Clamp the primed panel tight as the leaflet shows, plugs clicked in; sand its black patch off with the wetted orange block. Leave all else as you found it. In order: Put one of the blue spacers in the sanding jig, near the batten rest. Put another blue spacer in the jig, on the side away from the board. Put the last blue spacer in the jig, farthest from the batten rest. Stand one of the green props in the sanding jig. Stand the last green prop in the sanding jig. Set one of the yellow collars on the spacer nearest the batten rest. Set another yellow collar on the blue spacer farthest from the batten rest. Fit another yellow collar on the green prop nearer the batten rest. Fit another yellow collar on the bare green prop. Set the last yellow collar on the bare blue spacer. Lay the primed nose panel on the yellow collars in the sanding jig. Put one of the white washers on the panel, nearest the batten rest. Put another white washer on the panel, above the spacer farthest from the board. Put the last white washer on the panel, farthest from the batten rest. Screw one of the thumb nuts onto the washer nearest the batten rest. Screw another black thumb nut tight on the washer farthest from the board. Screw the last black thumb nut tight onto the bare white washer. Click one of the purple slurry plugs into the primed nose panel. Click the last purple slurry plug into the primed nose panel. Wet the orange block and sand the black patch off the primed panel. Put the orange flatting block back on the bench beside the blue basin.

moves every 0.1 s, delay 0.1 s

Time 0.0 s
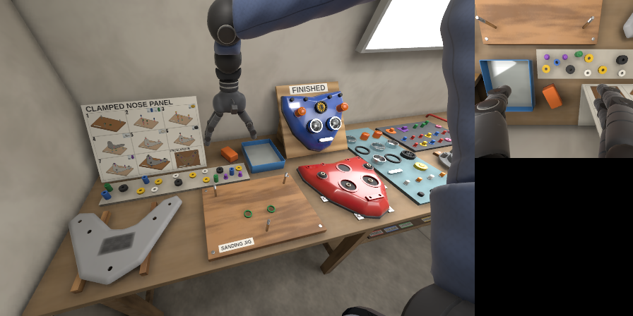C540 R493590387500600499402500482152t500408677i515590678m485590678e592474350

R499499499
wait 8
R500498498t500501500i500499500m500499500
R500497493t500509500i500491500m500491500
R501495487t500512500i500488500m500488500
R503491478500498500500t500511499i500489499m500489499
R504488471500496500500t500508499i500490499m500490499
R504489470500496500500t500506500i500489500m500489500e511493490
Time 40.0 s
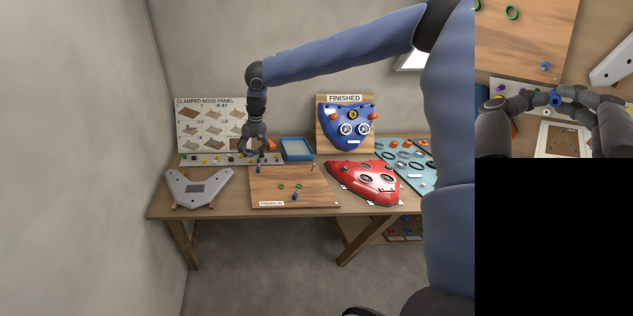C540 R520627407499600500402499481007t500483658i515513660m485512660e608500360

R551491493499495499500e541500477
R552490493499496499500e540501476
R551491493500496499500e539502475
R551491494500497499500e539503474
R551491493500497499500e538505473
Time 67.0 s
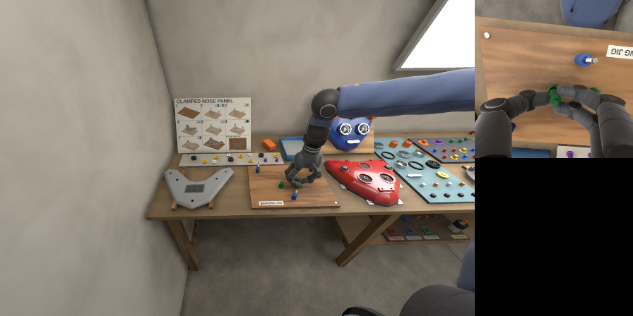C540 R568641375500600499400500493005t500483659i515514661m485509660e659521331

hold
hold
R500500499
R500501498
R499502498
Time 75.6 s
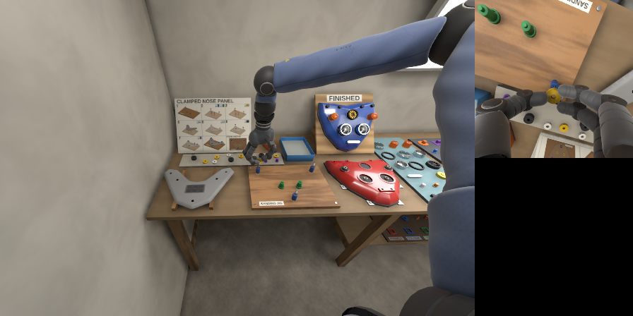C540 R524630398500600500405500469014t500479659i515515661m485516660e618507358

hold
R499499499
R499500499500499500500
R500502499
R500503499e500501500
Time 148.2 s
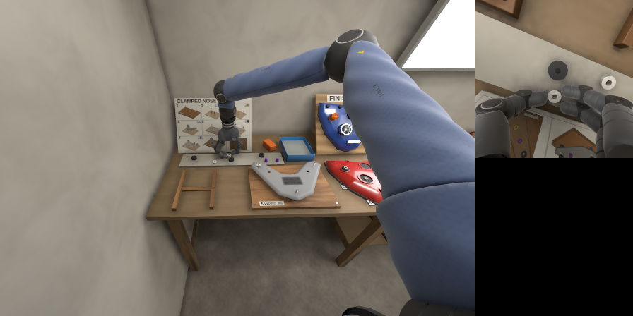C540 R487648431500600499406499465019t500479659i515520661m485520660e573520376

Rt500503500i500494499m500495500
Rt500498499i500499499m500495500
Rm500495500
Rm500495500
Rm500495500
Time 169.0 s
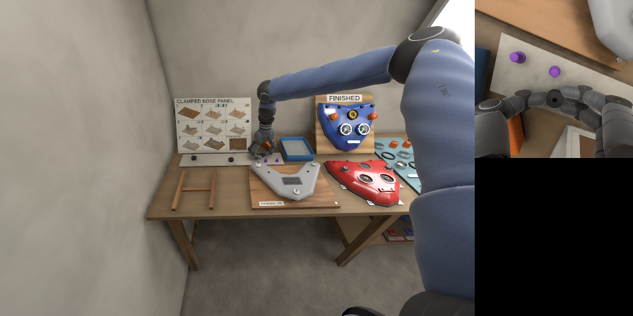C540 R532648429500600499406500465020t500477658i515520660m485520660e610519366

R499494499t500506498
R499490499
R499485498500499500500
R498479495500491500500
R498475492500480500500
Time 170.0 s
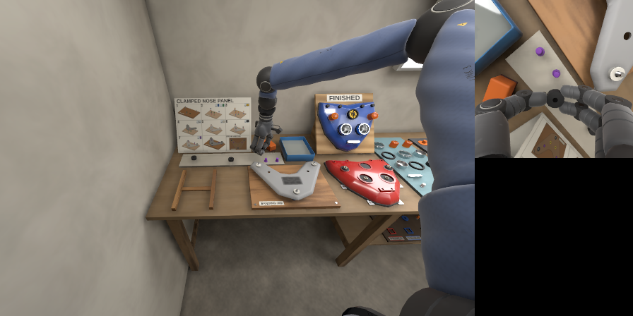C540 R531634424501600500446500416019t500478658i515520660m485519660e610505361

R496492486500452500500e494484495
R496492487500451499500e494485495
R496494487500452499500e494486495
R496494487499452500500e494486495
R496495487499452500500e494486495
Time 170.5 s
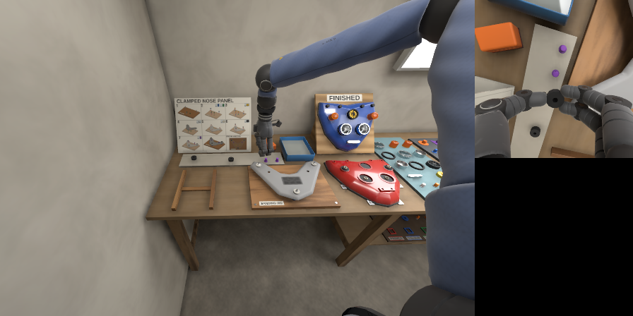C540 R529630417501600500534500406019t500478658i515520660m485519660e607495357

R496495487500452500500e494486495
R496495486500452500500e494486495
R496495486499451500500e494486494
R495495486499451500500e493486494
R495496485500452500500e493486494
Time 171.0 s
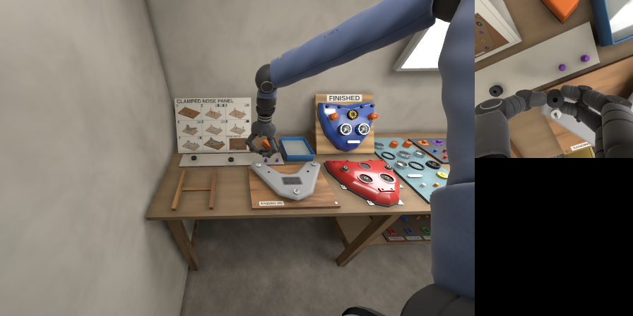C540 R528629411501600500595499469019t500478658i515520660m485519660e604486353

R495496485500452500500e493486494
R495496483499451501500e493486494
R496497482499452500500e495489495
R495500481500457500500e507505501
R495504482500464500500e519522507
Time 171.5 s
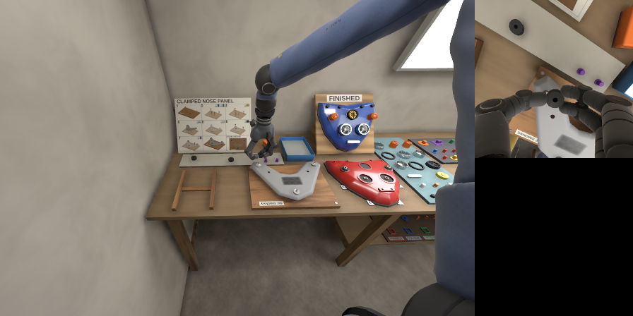C540 R526628403500600500583500556019t500478658i515520660m485519660e600478349

R497505488499477500500e518525509
R498505494499490500500e511518507
R498502497500497500500e504511505
hold
hold
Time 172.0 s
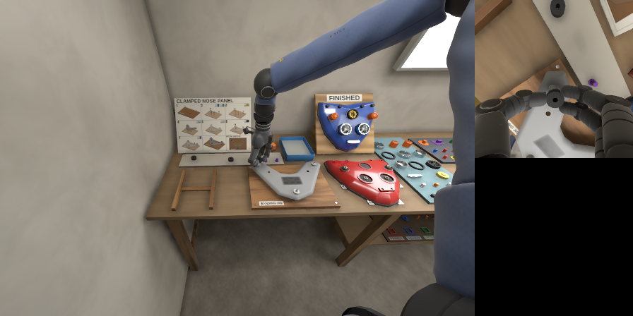C540 R524630397500600499556500583019t500478658i515520660m485519660e606485352

R499498499
hold
hold
R499500499
R498502499e504509504
R498503499e506514506
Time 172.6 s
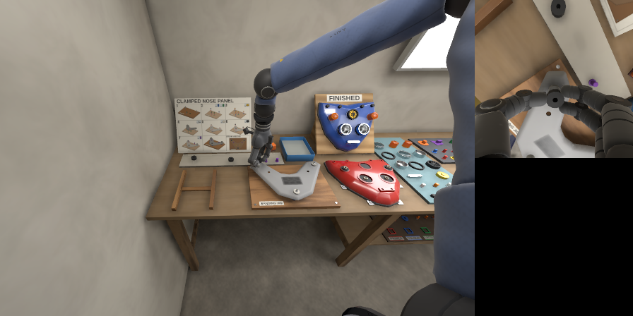C540 R524630397500600499556500583019t500478658i515520660m485519660e606486352

R499504499t500505499m500494497e506514506
R499505499e504513506
R499504499e503510505
R499503499e503508503
hold
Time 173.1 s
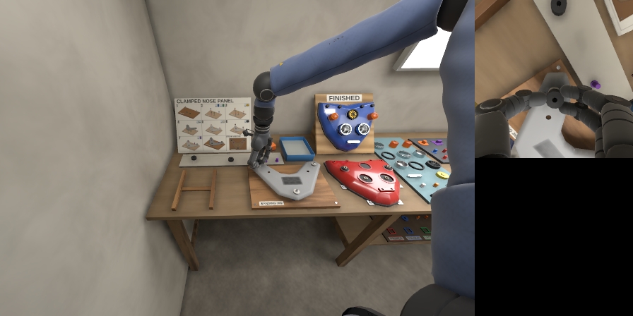C540 R524633397500600499556500583019t500478659i515519660m485519660e608491355

hold
hold
R499500500500504500500e506511504
R499499500500510500500t500507497m500494497e507514505
R499499500500518500500t500508497
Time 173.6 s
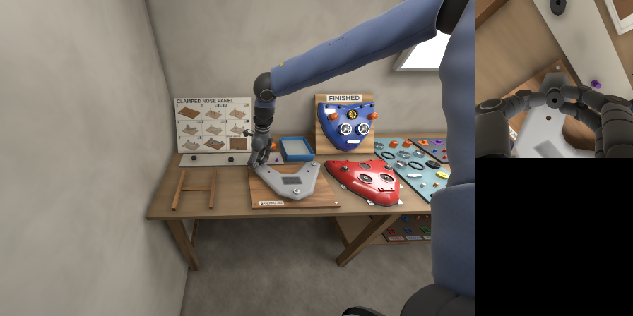C540 R524633398500600500558500581019t500478658i515519659m485519660e610493355

R499500500500527499500
R499500500500536499500
R499499501500544500500e505512503
R499499501500548500500
R499500501500548500500
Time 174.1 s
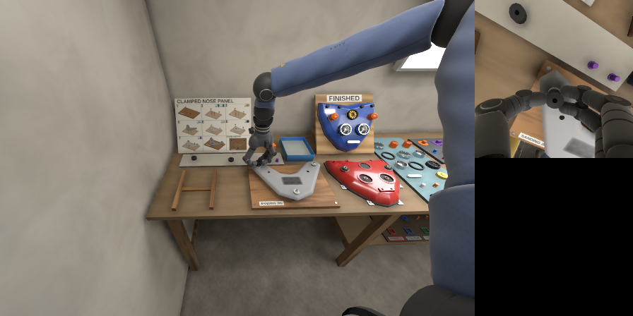C540 R524633398500600499592500538018t500478658i515519659m485519660e613498357

R499500501500548500500e505511503
R500499501500549500500
R500499500500549499500
R500500500500548499500e505514504
R500500500500548500500e504512503
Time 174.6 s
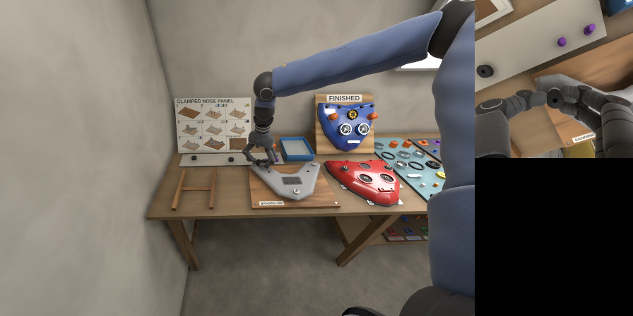C540 R524633398500600500591500459018t500478658i515519659m485519660e615504358

R500500500500549500500
R501499500500549500500e505512502
R501500500500548500500
R500500499500548500500e505511502
R500500499500549500500
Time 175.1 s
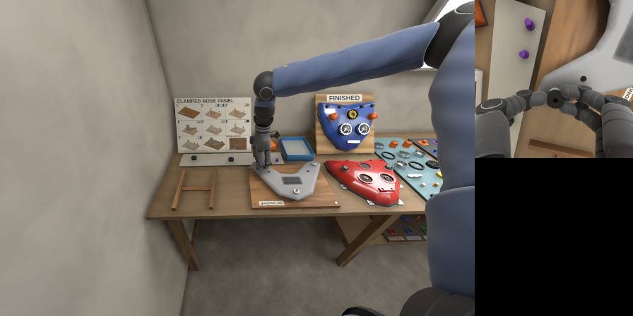C540 R524633398500600500517500401018t500479658i515519659m485520660e618509359

R500500499500549500500e505511502
R500499499500548500500
R500500498500549500500e503511502
R500500498500549500500
R500499498500548500500e504510501
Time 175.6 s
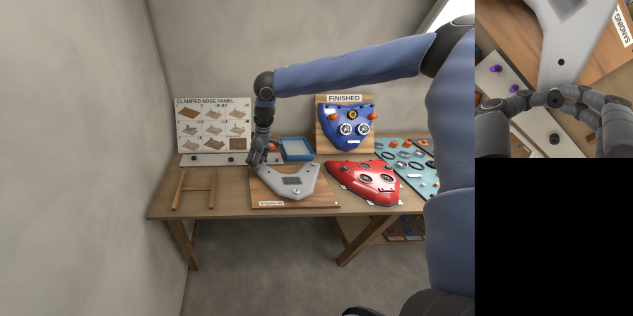C540 R525633398500600500433500426018t500479658i515520659m485520660e620514360

R499500498500548500500
R499500498500548500500e503510502
R499500499500548500500
R499499499500548500500e504509501
R499500499500548500500
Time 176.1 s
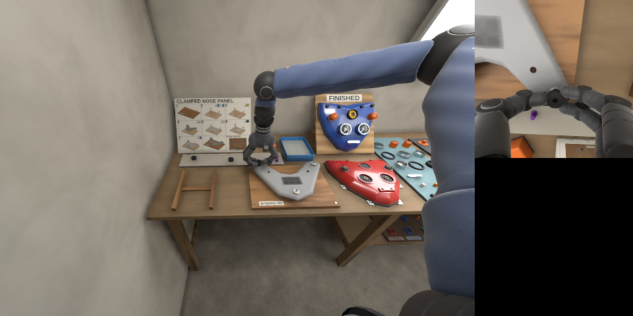C540 R525633398500600500400500497018t500479658i515519659m485520660e621518360

R498500499500548500500e501509502
R498499499500548500500
R498500499500548500500e503508501
R498500499500548500500
R498499500500544500500e499502501
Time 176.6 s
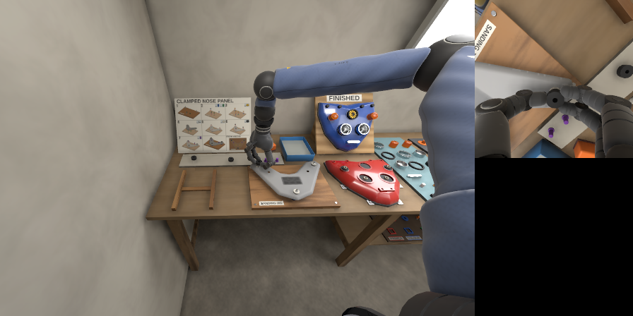C540 R524634397500600499443501582018t500478658i515519659m485519659e622522361

R498500500500536500500e497487498
R498499500500524500500e495482497
R499499500500511500500
hold
hold
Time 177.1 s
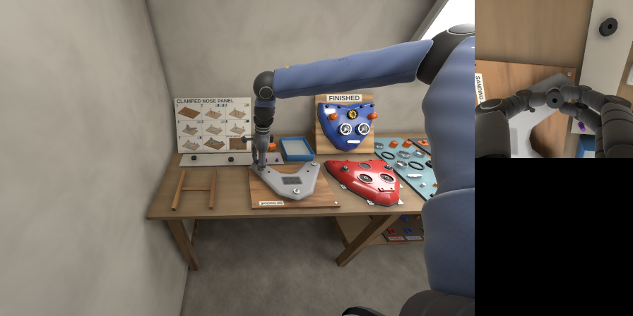C540 R524633397500600499495501600018t500478658i515519659m485519659e621517360

R499499499500500500500
hold
Rt500508496
hold
R499498499500500500500
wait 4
R499499499500498500500t500504498i500498499m500497499
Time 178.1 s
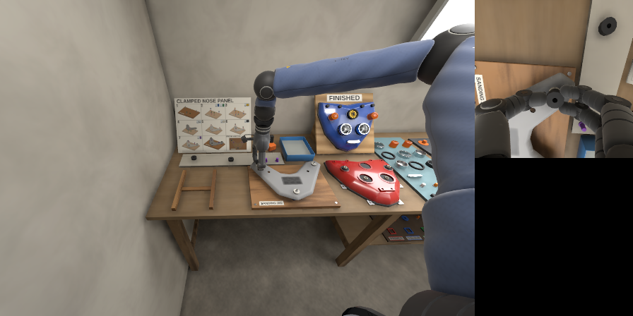C540 R524633397500600499496501600018t500478658i515519659m485519659e621517360

R499500500501495499500t500500499i500499500m500499500
R500500500501488499500t500499500i500501500m500501500
R500499500500481500500t500498500i500503500m500503500
R500499499500469500500t500497500i500504500m500505500e500497499
R500500499500458500500t500496500i500504500
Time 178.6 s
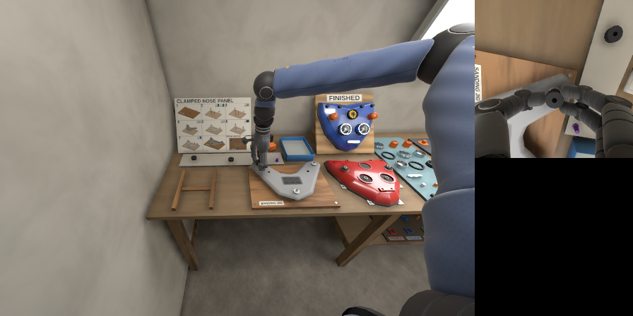C540 R524633397500600500478500598022t500476658i515521660m485520660e621517360

R500499499500453500500m500503500e497494499
R500499499500452500500t500499500i500502500m500502500
R500498499500452500500i500502500e498491498
R500498500500452500500m500501500
R499498500500452500500
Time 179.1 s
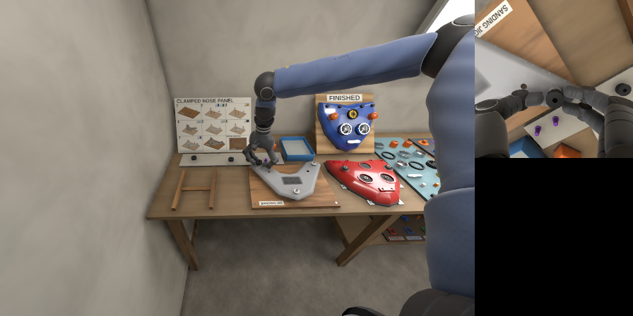C540 R525634397500600499413500549030t500472658i515525660m485525660e620513359

R499499499500453500500e497494499
R499498500501452500500
R499498500501452500500e496492499
R499499499500452500500
R499499499500453500500e495492499
